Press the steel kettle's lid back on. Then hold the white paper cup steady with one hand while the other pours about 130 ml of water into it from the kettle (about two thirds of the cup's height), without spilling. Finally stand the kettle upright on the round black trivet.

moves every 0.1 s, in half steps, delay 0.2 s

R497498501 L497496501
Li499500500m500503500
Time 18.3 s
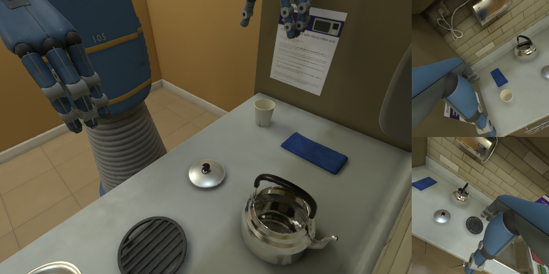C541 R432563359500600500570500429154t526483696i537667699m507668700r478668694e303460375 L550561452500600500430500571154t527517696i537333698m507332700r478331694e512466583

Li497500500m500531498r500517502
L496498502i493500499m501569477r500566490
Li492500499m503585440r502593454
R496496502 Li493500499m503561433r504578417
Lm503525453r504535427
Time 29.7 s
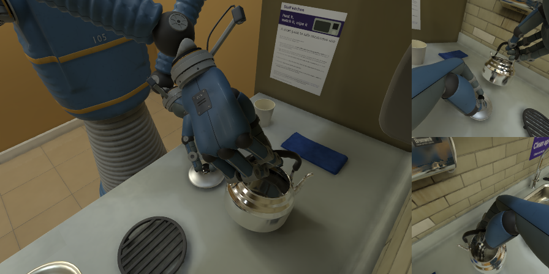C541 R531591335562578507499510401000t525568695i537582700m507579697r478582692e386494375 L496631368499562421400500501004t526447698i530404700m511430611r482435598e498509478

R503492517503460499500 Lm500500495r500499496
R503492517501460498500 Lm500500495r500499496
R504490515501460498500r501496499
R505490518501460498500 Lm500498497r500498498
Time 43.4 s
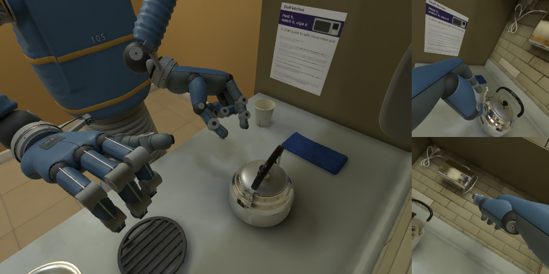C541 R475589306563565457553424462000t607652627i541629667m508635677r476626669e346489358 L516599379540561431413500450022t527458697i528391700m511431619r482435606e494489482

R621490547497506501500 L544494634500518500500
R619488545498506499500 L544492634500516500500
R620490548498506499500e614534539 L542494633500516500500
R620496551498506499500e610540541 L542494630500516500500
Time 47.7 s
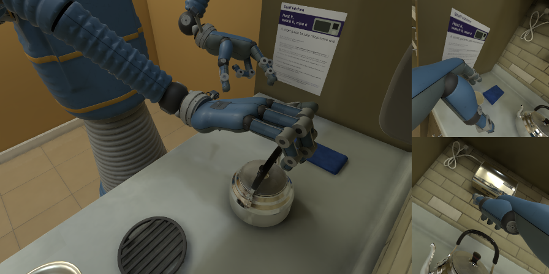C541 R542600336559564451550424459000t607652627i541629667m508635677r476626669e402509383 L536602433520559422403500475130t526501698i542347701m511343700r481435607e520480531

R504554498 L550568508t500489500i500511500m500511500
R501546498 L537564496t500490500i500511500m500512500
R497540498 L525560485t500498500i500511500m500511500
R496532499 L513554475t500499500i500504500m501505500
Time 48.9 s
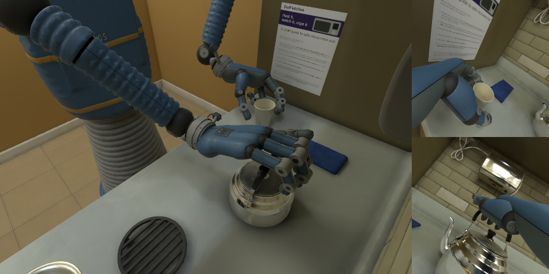C541 R543616336560564452550423460000t607652627i541629667m508635677r476626669e406523384 L549627428520559422403500475096t526487698i542364700m511366700r482436605e526501522

hold
hold
Li500499500
L497494501
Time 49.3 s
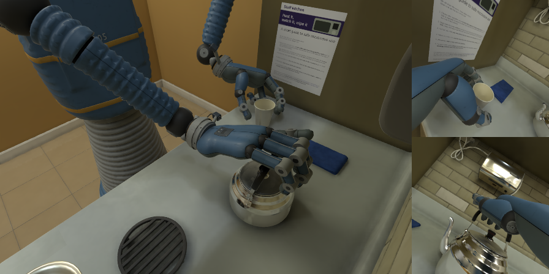C541 R543616336560564452550423460000t607652627i541629667m508635677r476626669e406523384 L549627427520559422403500475095t527486698i542365699m511365700r482436606e526501522

hold
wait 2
Ri499482491m500480491r501481490
Ri499479489m500477488r501478488
Ri499480488m500478487r501480487
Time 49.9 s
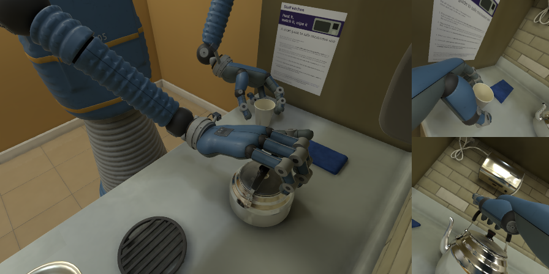C541 R543616336560564452550423460000t607652627i541629667m508635677r476626669e406523384 L549627427520559422403500475095t527486698i542365699m511365700r482436606e526501522

Ri499483486m500482485r501483485
Ri500486485m500484484r501485484
Ri500488485m500486483r501487483
Ri500490484m500488482r500490483
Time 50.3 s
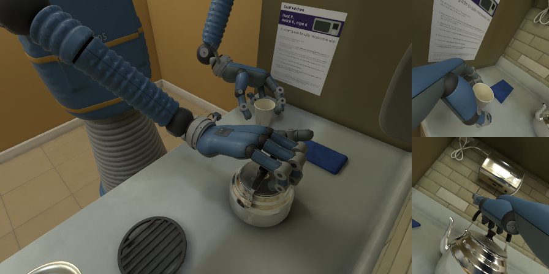C541 R543616336560564452550423460000t607652627i540600649m508604657r478597649e406523384 L549627427520559422403500475095t527486698i542365699m511365700r482436606e526501522

Ri500490484m500489482r500490482
Ri500490483m500489481r500490482
Ri500491483m500489481r500490481
Ri500496493m501493488r500494488
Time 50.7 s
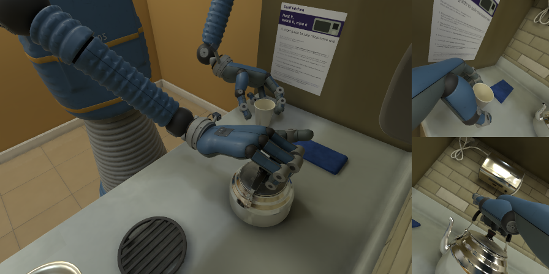C541 R543616336560564452550423460000t607652627i540586627m508588633r478582626e406523384 L549627428520559422403500475095t527486698i542365699m511365700r482436606e526501522

Rt498501500i500500501m500500501r500500501
Rt496502500i500501500m500501500r500501500
Rt493503499i500500499m500500499
Rt492504499i500500498m500500498r500500499
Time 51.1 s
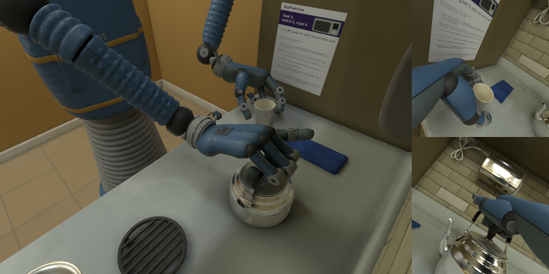C541 R543615336559565452550424460000t606652627i540582619m509580622r478576614e406523384 L549627428520559422403500475095t527486698i542365699m511365700r482436606e526501522

Rt492504499i500500498m500500498r500500498
Rt493503499m500500498
Rt495502499i500499497m500499496r500500497
Rt496501499i500499497r500500497
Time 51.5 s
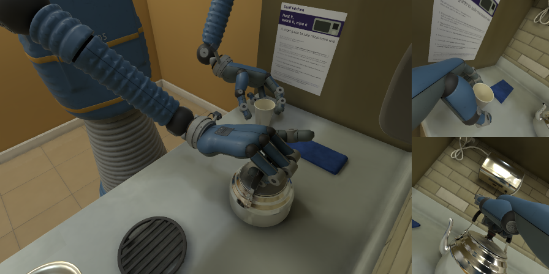C541 R543615336559565452550424460000t597657626i540582616m509581619r478576612e406522384 L549627428520559422403500475095t527486698i542365699m511365700r482436606e526501522

Rt497501499i500499497m500500496r500500497
Ri500500497m500500496r500500497
Ri500500497r500500497
Rt499500500i500500497m500500497r500500497
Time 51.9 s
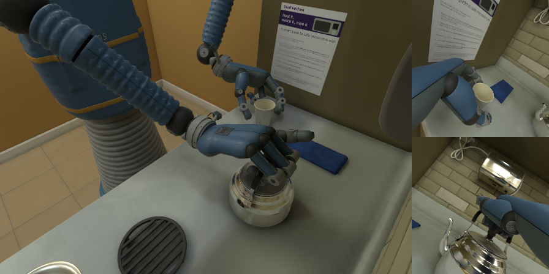C541 R543615336559565452550424460000t591659624i540581613m509580614r478576608e406522384 L549627428520559422403500475095t527486698i542365699m511365700r482436606e526501522

Ri500500497m500500497r500500497 Lt500492500i500509500m500509500
Ri500500497m500500497r500500497 Lt500489500i500513500m500512500
Ri501500497m500500497r500500497 Lt500489500i500512500m500512500
Ri501500497m500500497r500500497 Lt500490500i500512500m500512500
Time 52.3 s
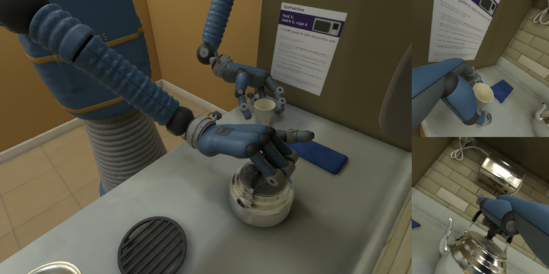C541 R543615336559565452550424460000t590659624i540582609m509580610r478576604e406522384 L549627428520559422403500475087t527482698i542370700m511370700r482436606e526501522

Ri500500497m500500497 Lt500491500i500505500m500505500
Ri500500497m500500497r500500497 Lt500492500i500505500m500505500
Ri500500497m500500497 Lt500500499i500501500
Ri500500497m500500497r500500497 Lt500500499i500503500m500504499r500499496
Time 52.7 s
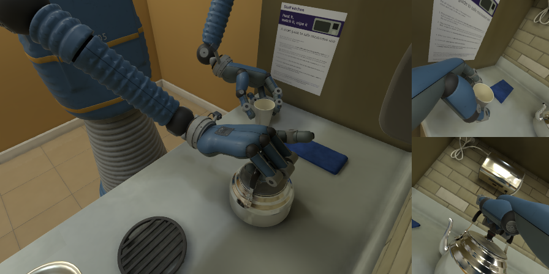C541 R544615335559565452551424460000t590659624i541582605m509581607r478576601e406522384 L549627427520559422403500475061t527469698i542382700m511382700r482436606e526501522

Ri500500497m500500497 Lt500499499i500503500m500504499r500500495
Ri500500497r500500498 Lt500498500r500500495
Ri500500497m500500497r500500497 Lr500499496
Ri500500497m500500497 Lt500498500i500501500r500499497
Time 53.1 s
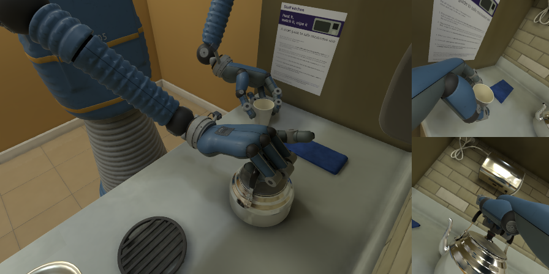C541 R544615335559565452551424460000t590659624i541581603m509581605r478576598e406522384 L549627427520559422403500475058t527469697i542385700m511385699r482435602e526501522

Ri500500497 Lt500497500r500499498
Rm500500497r499500497 Li500502500m500502500
R493494503i500500497
R493480503t504499501m500500497
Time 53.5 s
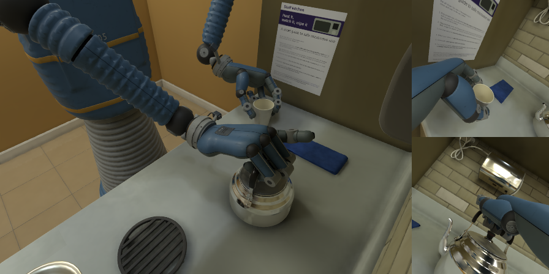C541 R544615335559565452551424460000t590659624i540580601m509581605r478575597e406522384 L549627428520559422403500475057t527469698i542386700m511386699r482434599e526501522

R495460504t507498501i500500497m500500497r500500497
R496436502t505498501m500500497
R502420511497496498500t499500500i501500500m500500499r501500500
R506422533493486500500t497501499 Lm500502500
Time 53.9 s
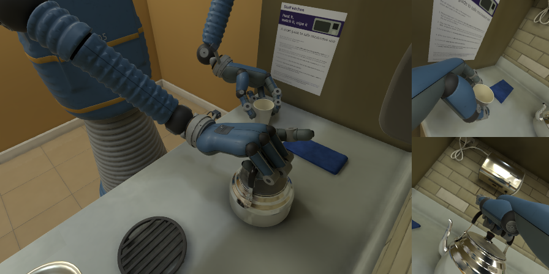C541 R543613336560564452550424460000t595657625i540578599m509579603r478574595e405519384 L549627427520559422403500475056t527469698i542387700m511386699r481434598e526501522

R513432562490476500500t496502499i500501497m500501497r500501497
R521452580488470499500t497501499e499488502 Lr500500501
R523466586487466498500 L497498501t500498500
R523478586486466500500i500501497m500501497r500501497 Lt500499500r500501502
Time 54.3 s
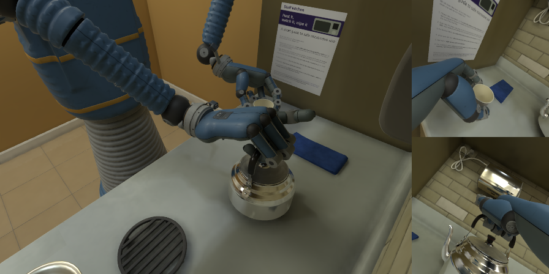C541 R545602343565561455552421468000t592658624i541578598m509578601r478573594e404512384 L549627427520559422403500475056t527469698i542387700m511387700r481434598e526500522

R523480586486464500500t499500500i501501497m500501497r500501497 Lr500501502
R523478586486464500500i501501497m500501497 L496496499r500501502
R525478587486464500500i500501497m500501497r499501497 Lr500500502
R527478589487462501500i500501497m500501497 Lr500500502
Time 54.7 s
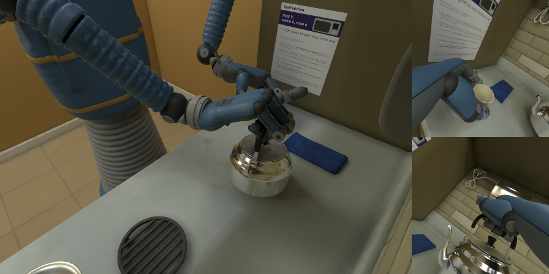C541 R551600358574556463555418487000t590659624i541576596m509577599r478572591e405512385 L549627427520559422403500475056t527469698i542387700m511387700r482435601e526501522

R525478587487464501500i500501497m500501497r500501497 Lm500501500
R524478582487464501500i500501497m500501497r500501497 L497496501r500500501
R521480575487468501500i500501497m500501497 Lr500500501
R518480566490472500500i500501497m500501497r500501497
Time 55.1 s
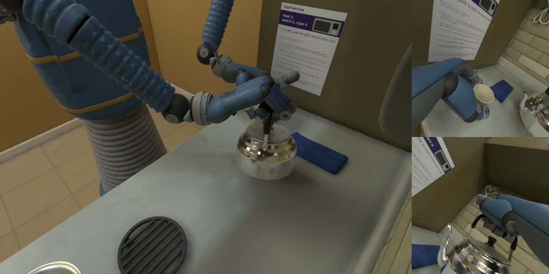C541 R556598374582551475554416506000t590659624i541575594m509575597r478571590e407513387 L549627427520559422403500475056t527469698i542387700m511387700r482435603e526501522

R513482555492478502500m500501497r500501497
R509482540493482503500i500501497m500501497
R505484525495488504500m500501497r500501497
Rm500501497
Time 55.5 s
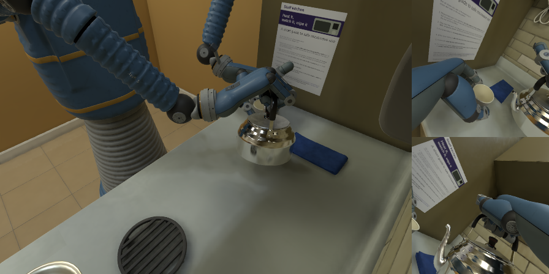C541 R560596386586549485551416519000t590659624i540574592m509574595r478570587e409514389 L549627427520559422403500475056t527469698i542387700m511387700r482435604e526501522

Rm500501497
Rm500501497r499501497
Rm500501497
R494490501497500508500m500501497
